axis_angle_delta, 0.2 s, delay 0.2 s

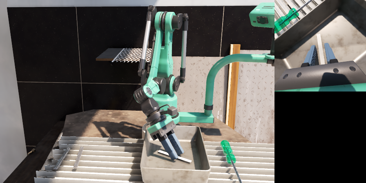R 223 37 990, 30 52 -80, 87 -50 0, 22. Camera 916 1 1378, -95 -9 -30, -9 100 -1

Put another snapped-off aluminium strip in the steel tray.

position: -0.1 -2.0 4.7; rotation: -0.01 0.02 -1.00 2.4
